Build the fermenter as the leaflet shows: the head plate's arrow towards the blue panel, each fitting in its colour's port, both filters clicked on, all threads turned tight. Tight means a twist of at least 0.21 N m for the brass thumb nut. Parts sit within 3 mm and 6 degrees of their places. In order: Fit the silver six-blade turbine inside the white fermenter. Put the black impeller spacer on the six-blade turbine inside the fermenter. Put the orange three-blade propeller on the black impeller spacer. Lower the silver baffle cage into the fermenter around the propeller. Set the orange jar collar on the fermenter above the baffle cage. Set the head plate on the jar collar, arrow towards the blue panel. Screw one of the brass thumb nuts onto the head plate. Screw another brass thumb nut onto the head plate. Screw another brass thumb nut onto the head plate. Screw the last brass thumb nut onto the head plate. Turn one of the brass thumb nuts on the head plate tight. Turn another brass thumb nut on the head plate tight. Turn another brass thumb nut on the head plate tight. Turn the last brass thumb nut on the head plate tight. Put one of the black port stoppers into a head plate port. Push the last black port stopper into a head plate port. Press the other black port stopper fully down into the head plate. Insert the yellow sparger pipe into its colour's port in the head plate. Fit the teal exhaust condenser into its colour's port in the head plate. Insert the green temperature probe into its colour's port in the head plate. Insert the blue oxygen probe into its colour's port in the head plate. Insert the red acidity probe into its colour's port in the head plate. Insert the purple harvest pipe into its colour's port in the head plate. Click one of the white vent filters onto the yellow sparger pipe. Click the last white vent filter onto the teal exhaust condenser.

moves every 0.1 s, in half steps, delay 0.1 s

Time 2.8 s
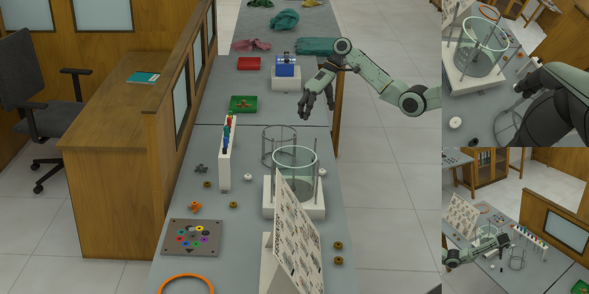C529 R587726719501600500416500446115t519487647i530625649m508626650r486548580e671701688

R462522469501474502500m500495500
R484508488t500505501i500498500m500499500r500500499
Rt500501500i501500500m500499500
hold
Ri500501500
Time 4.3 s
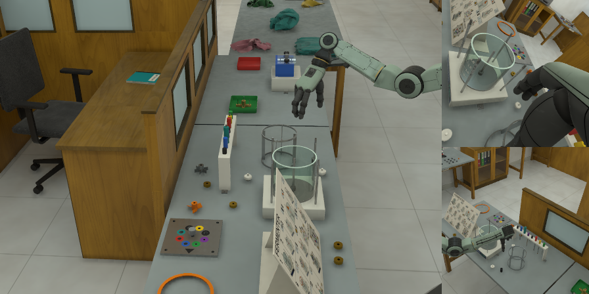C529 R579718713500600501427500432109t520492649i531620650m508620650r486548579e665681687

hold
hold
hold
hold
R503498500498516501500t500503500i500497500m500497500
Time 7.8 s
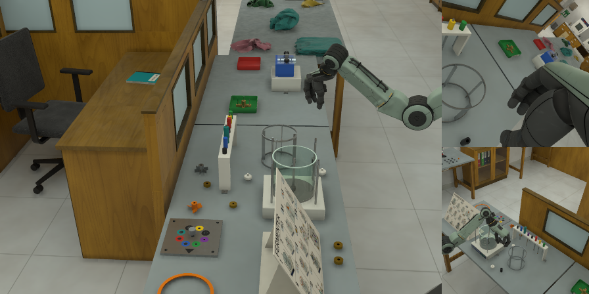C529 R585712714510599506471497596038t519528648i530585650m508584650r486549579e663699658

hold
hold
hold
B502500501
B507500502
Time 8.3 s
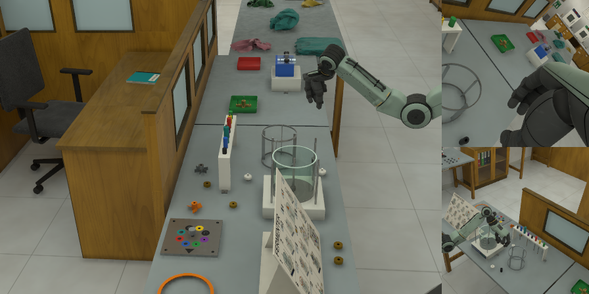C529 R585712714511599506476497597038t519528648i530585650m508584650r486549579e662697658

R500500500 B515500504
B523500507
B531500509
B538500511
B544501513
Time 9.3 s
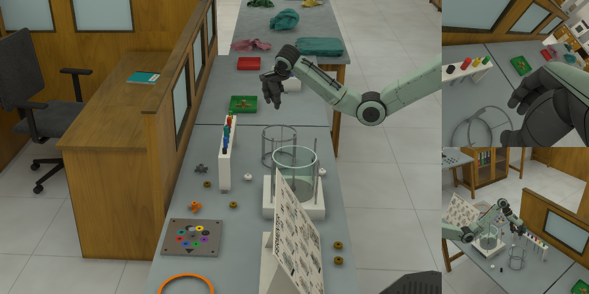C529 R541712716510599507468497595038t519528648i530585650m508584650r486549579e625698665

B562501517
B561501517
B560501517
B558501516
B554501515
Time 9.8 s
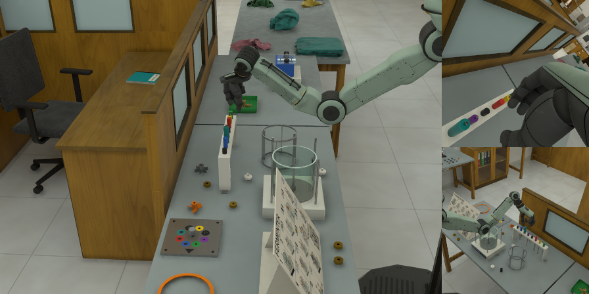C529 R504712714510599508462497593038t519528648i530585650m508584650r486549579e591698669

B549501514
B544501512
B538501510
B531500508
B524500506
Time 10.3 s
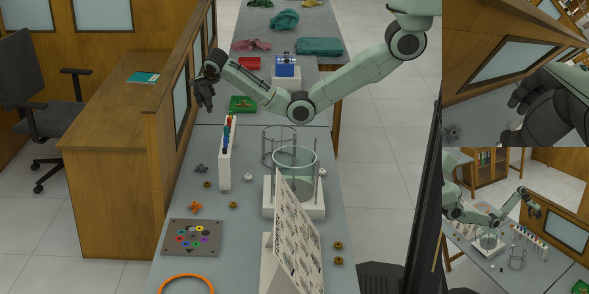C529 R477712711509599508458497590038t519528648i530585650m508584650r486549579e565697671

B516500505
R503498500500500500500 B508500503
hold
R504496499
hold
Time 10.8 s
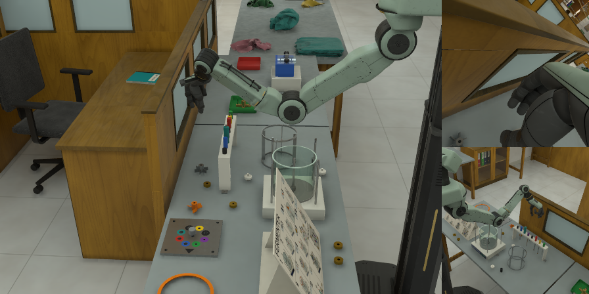C529 R471712711510599508457497590038t519528648i530585650m508584650r486549579e557697671

hold
hold
hold
hold
R501502502
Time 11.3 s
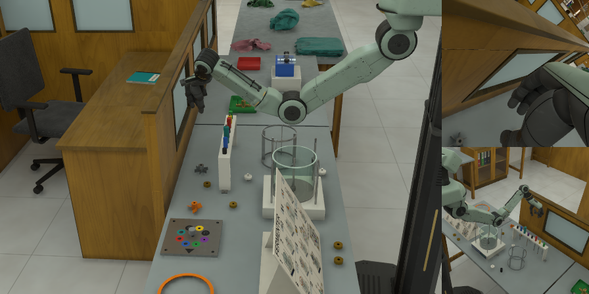C529 R471712711509599508457497590038t519528648i530585650m508584650r486549579e557697671

R501522502
R501546502
R501570504
R502584506
R502592506
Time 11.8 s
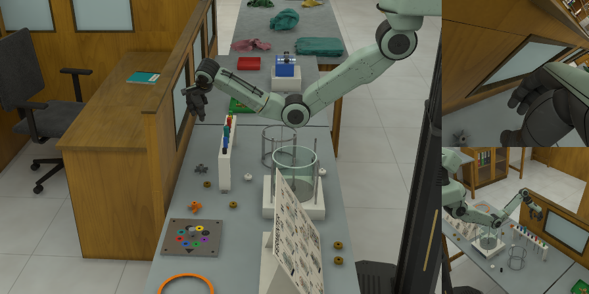C529 R471724711510599508457497590038t519528648i530585650m508584650r486549579e560701671

R502592506500502500500
R502592506
R501592504
R503588503
R501580502
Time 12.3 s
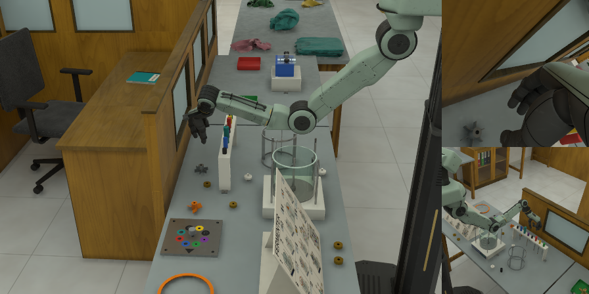C529 R472749713510599508458497591038t519528648i530585650m508584650r486549579e566707671

R501564502
R501546502
R500524500
hold
hold
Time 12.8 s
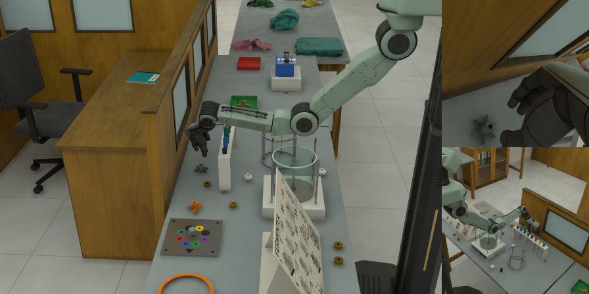C529 R472762713510599508458497591038t519528648i530585650m508584650r486549579e568709671

hold
R497524497
R495548494501502502500
R495554494
R497546497
R500536500
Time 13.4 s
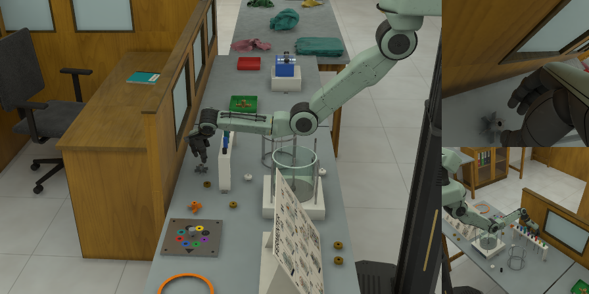C529 R471770712510599508458496591038t519528648i530585650m508584650r486549579e567708670

R501528502t500501500i500498500m500498500
R500522500t500504500i500494500m500495500
R500518500i500495500
Rt500504500
Rt500503500i500498500
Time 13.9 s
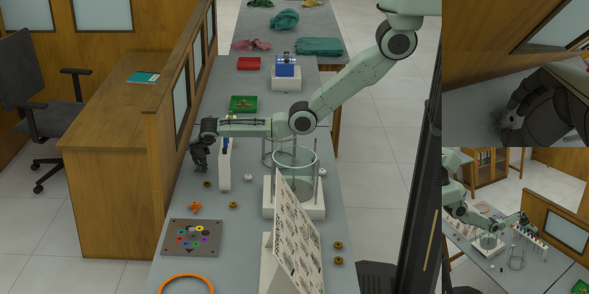C529 R471778712509599508458496591031t520531648i530580650m508581650r486549579e567708670

R500500500t500499500i500499500
Rt500502500i500498500m500498500
Rt500503500i500495500m500495500
Ri500494500
Rt500504500i500494500m500495500
Rt500503500i500494500m500495500
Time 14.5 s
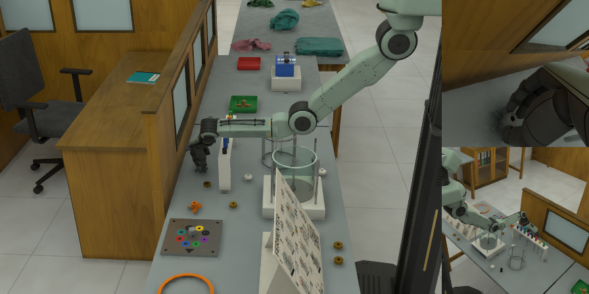C529 R471778712509599508458496591021t520535648i530575650m508576650r486549579e567708670

Rt500503500i500494499m500495500
Rt500499500i500499499m500495500
Rm500495500
Rt500503499i500497499m500499499
Rt501510498i499494499m500498498r500500498
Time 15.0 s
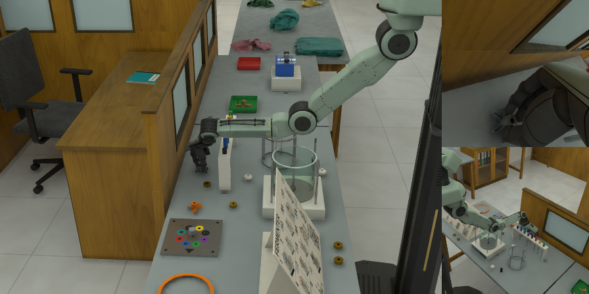C529 R471778712509599508458496591016t520535649i531571650m508569650r486549579e567708670

Rt501511498m500498498r500500496
hold
Rt501510498m500497499r500500496
Rt501511497i499493498m500496498r500500497
Rr500500497
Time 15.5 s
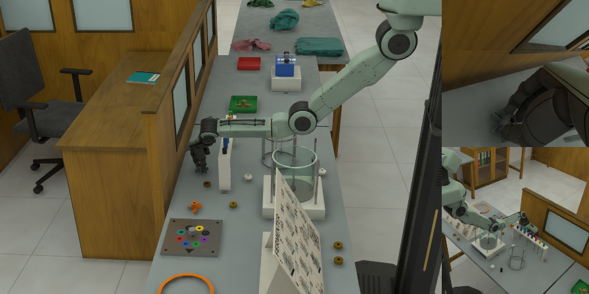C529 R471778712509599508458496591013t520537649i531570650m508570649r486549575e567708670

R500496500r500501497
R500470500r500501497
R500438500
R499412498t501512497r500501497
R500400500i498492497m500495498
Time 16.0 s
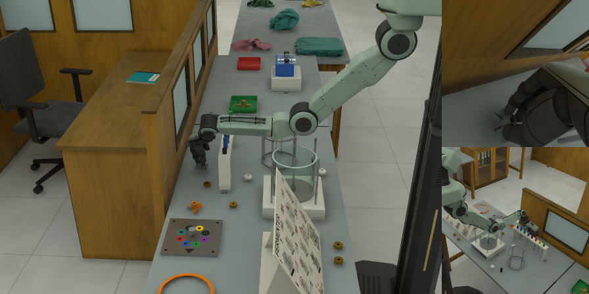C529 R471772712509599508458496591013t520538648i531570650m508569649r486550571e568709670

R500394500t501514496i498491497r500501498
R500394500t501516495m499494497r500502499
R498394501m499494498
R498394501i498490497r500501499
R500392500i498490496
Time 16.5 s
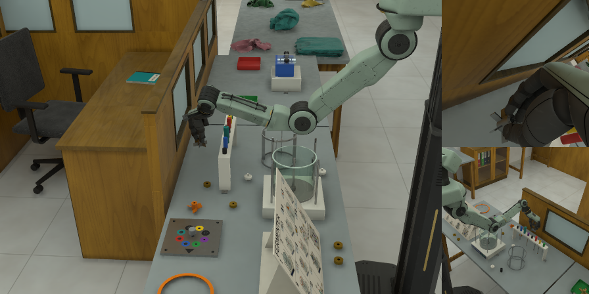C529 R471744712509599508458496591012t519538648i531570650m508569649r486552568e566707671

R500392500
R500394500
R500406500t503514496i498489496m500497498
R500442500
hold
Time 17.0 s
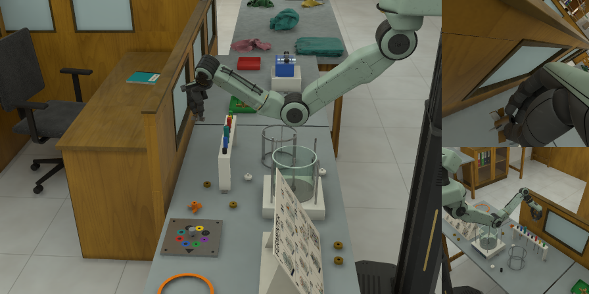C529 R471716712509599508458496591010t519539648i531570650m508567649r486552567e559699671

hold
hold
R500498500
R500498500 B494500502
B483500505
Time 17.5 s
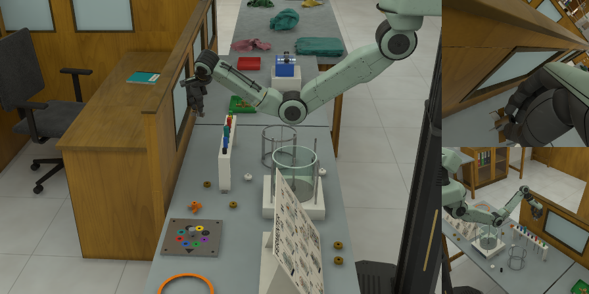C529 R471713712509599508458496591010t519539648i531570650m508568649r486552567e558698672

B470500508
B460500511
B453499514
B448499515
B445499514
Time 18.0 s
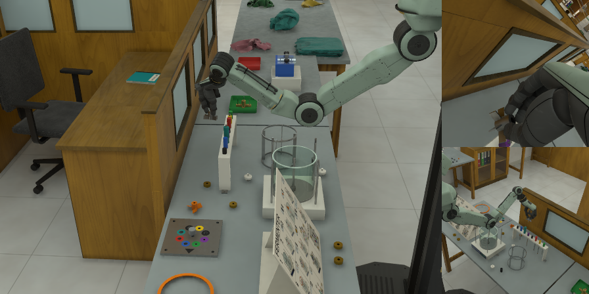C529 R486713702509599509455496589010t519540648i531570650m508568649r486552567e574698665

Rt504513496i498488496m500497499 B446499514
B449499514
B455500511
B464500509
B475500508
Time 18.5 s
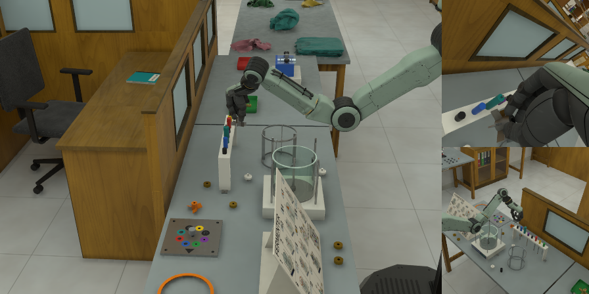C529 R512713688508599509451496587008t520540648i531568650m508568649r486552567e602698655

B486500505
hold
hold
hold
hold
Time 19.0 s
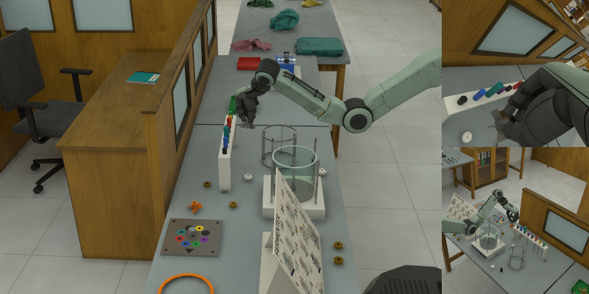C529 R518713684508599509449496586008t520541648i531568650m508568649r486552567e609698653

hold
R524496485500488500500
R542498469500476500500
R554498461500468500500
R560496459500466500500
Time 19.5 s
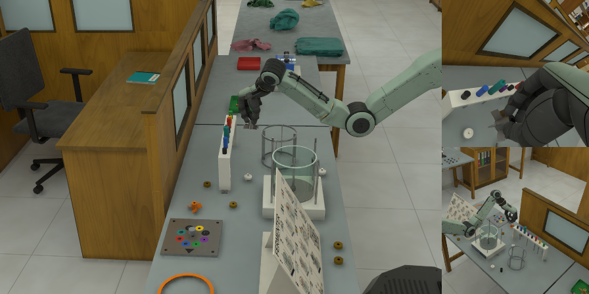C529 R523713681507599510442496581008t520541648i531568650m508568649r486552567e613703652

R560496459499464498500
R560496459499464498500
R560498459499464498500
R560500456499464498500
R560500456500466497500
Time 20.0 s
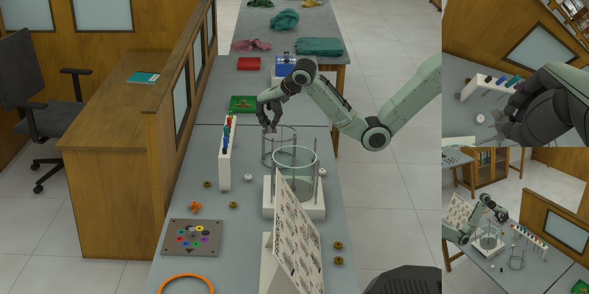C529 R539712670503599512418495557008t520541648i531568650m508568649r486552567e627715650

R561504457500466497500
R558512460499464498500t501511497i497489496
R556520461499464498500
R548534466499464498500
R537548473499466498500
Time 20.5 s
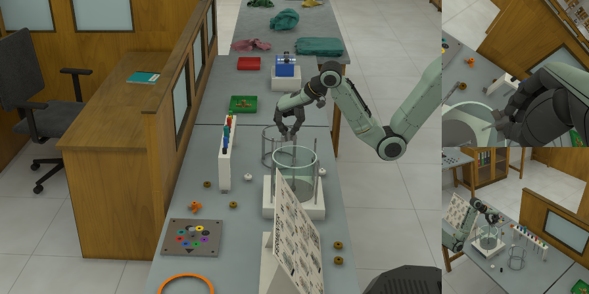C529 R555714659499599513404495527009t520540648i531568650m508568649r486552567e641724649

R521552484499478498500
R509546495499488498500
R502528499
hold
hold
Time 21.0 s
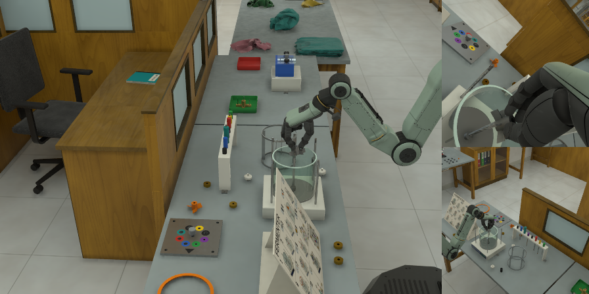C529 R560726655498599513400496509009t519540648i530568650m508568649r486552567e653730650

hold
R498506494
R495514491
R496518493
R499520498
R500520500
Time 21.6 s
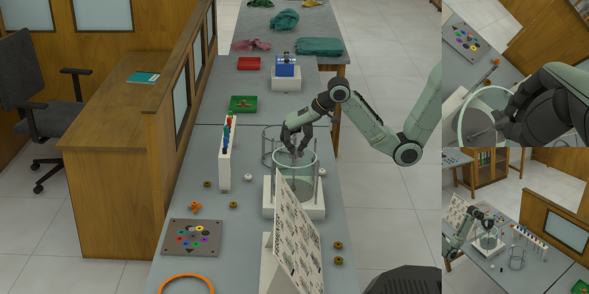C529 R559728653498599512400496509009t519540648i530568650m508568649r486552567e654730650

R503524500
R502524499
Rt502514496i499494498m500495499
hold
hold
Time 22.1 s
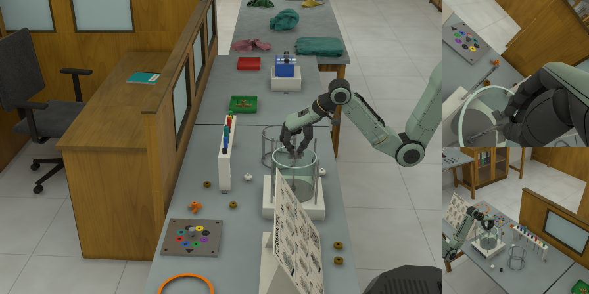C529 R559729653496599513401495509009t519539648i530567649m507568648r486552567e655731650

R501516502
R501508502
R500500500
R500492500
R502486499t501514496i498491497m500493497
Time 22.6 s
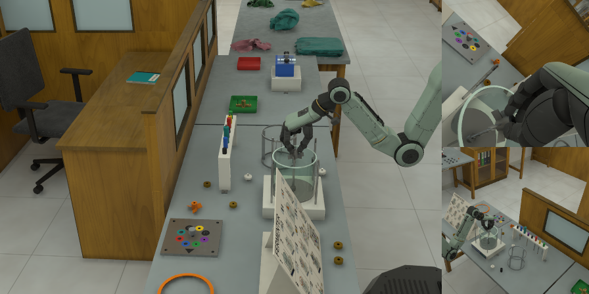C529 R559729654497599513400496509009t520540648i531568650m507568649r486552567e655730650

R503482500
R501486502
hold
hold
hold
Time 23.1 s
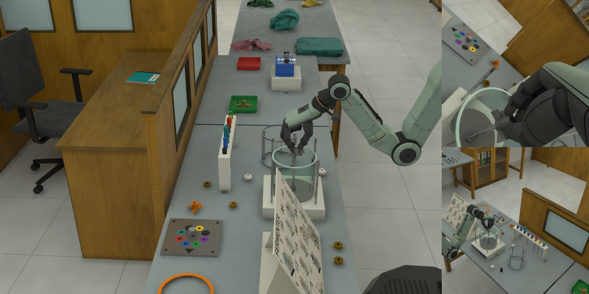C529 R559726654498599512400496509008t519541648i531568650m508568650r486552567e652730650

R500508500
R502518499
R502522499m500492496
R500520500
R500522500
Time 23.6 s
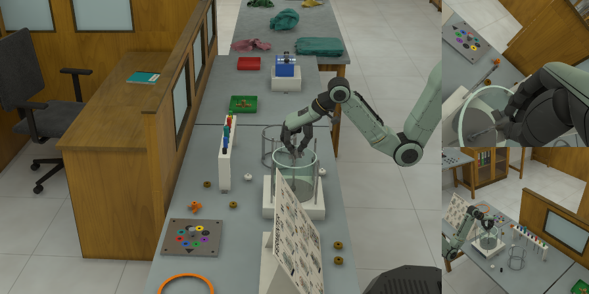C529 R559728653497599513400496509008t519541648i531568650m508568649r486552567e654730650

R500526500
R500526500t502515496m500493498
hold
hold
R502516499
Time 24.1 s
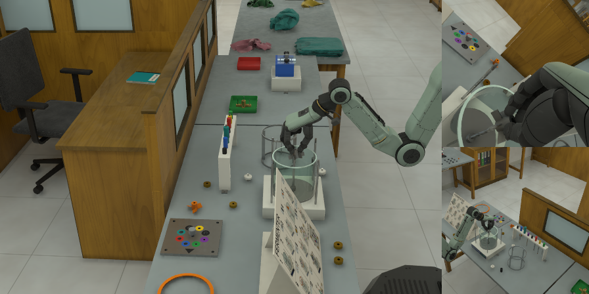C529 R559729654496599513401495509009t519540648i531568650m508568649r486552567e655731650

R502508499
R500502497
R500494497
R502486499
R500482500
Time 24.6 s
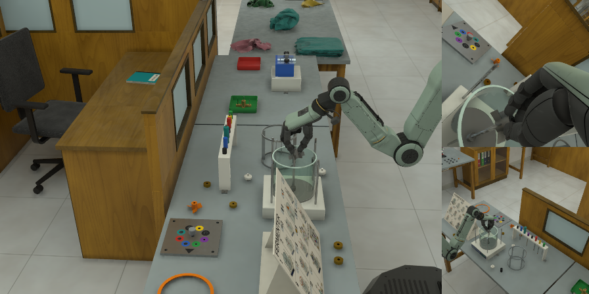C529 R559728654497599513400496509008t519541648i531568650m508568650r486552567e654730650

R500488500
hold
R500498500
hold
R500500500
R498508501
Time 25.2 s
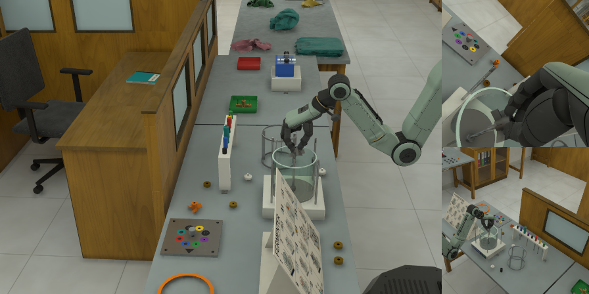C529 R559726653498599512400496509008t519541648i531568650m508568650r486552567e653730650

R497516503
R498520504t502514496m499492496
R500520503
R502520499
R502524499
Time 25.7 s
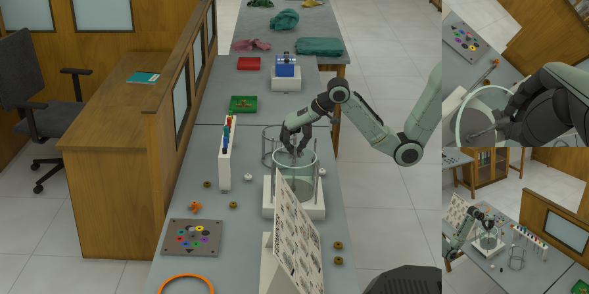C529 R559729654497599513401495509008t519541648i531568650m507567650r486552567e654730650

R502524499
Rm500494497
hold
hold
R500516500
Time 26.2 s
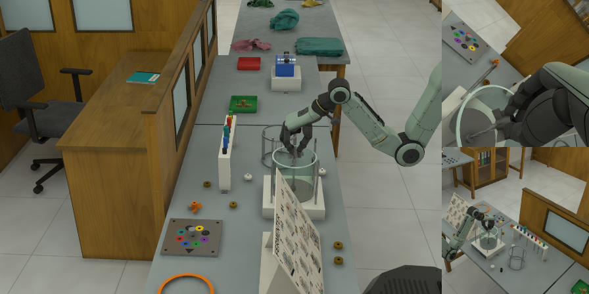C529 R559729654496599513401495509008t519541648i531568650m507568649r486552567e655730650

R500508500
R499500498
R502492499
R502486499
R500482500
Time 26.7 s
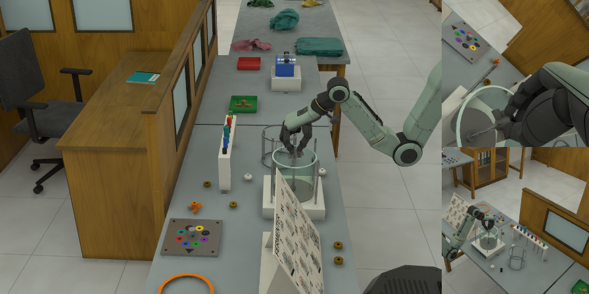C529 R559728654498599512400496509008t519541648i531568650m507568649r486552567e654730650

R500488500
R500494500
R500498500
hold
hold
R503508497
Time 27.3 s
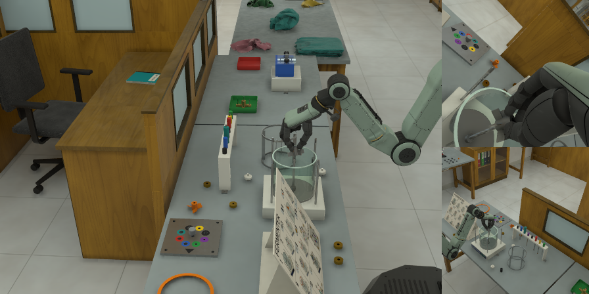C529 R559726654498599512400496509008t519541648i531568650m507568649r486552567e652730650

R505516493
R503520495
R500520497
R502522499
R502526499
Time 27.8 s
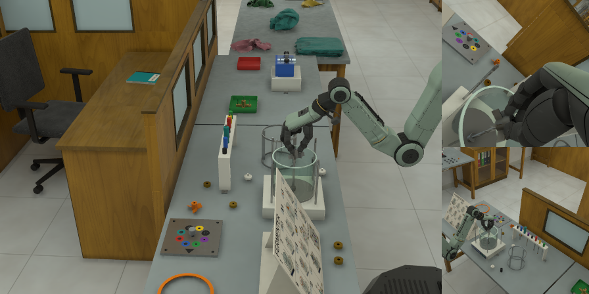C529 R559728653497599513401496509008t519541648i531568650m507568649r486552567e655730650

R500526497
hold
hold
R502524499
R502522499
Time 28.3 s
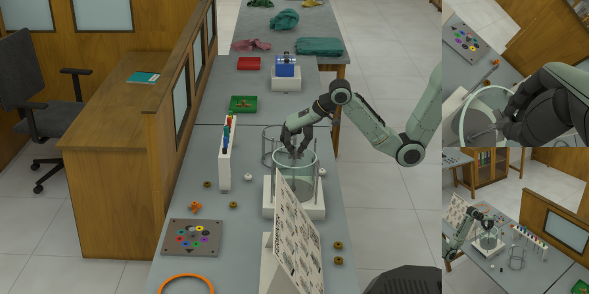C529 R559729653496599513401494509009t520540648i531568650m507568648r486552567e656731649

R502516499
R500508497
R500500497
R502492499
R502486499
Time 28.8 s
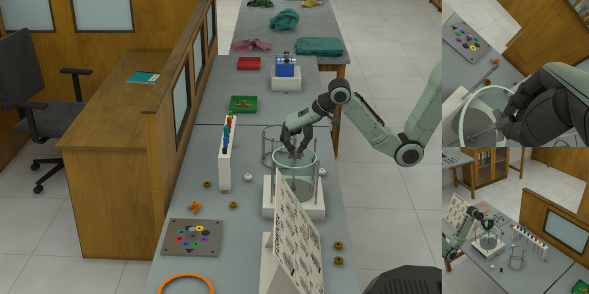C529 R559729653497599513401496509009t520540648i531568650m507568649r486552567e655731649

R502482499
R500488500
hold
R500498500
Rm500492496
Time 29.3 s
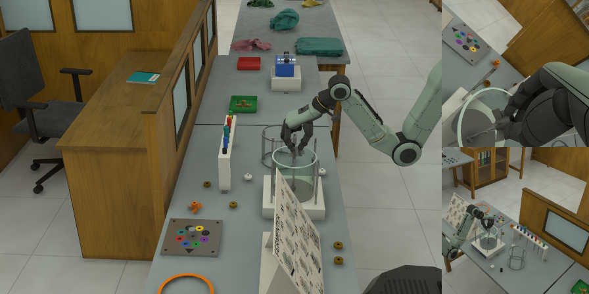C529 R559726653498599512400496509008t519541648i531568650m507568649r486552567e653730649

hold
hold
R501508504
R502516506
R503520503
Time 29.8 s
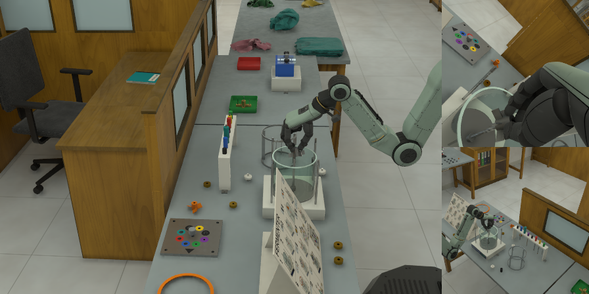C529 R559727653498599512400496509008t519541648i531568650m507568649r486552567e653730650

R501520502
R500520500
R500524500
Rt503514496
hold
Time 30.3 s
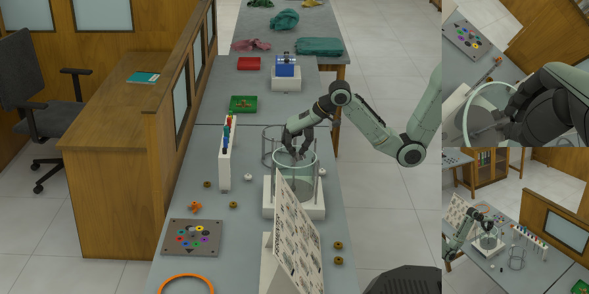C529 R560731653498599512400497509008t519540648i530567650m507567649r486552567e657731650

hold
R495532504
R494560502
R494580502t502517495m500496498
R490584504
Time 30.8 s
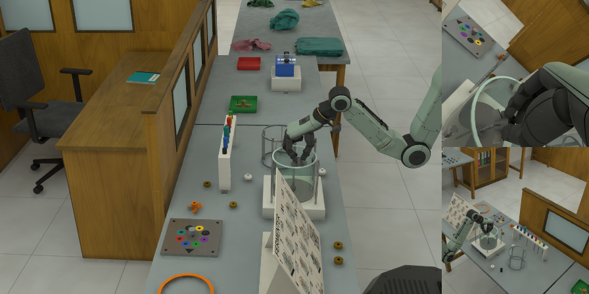C529 R561738653498599513400497509010t521534650i530564648m507563647r486552567e660732650

R491576502t499521494i500497499m500499500
R493562501
R493552501
R493544501
R493536501
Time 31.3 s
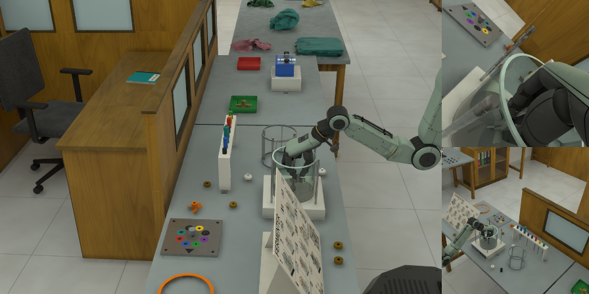C529 R561755654498599512400497509010t518534649i530562648m507564648r486552567e670734650

R492530499t502516496i499500500
R492516499t501505499i499500500m500499500
R493510501t500501500i500501500m500501501
Rt500499500
Ri501502500m500503500
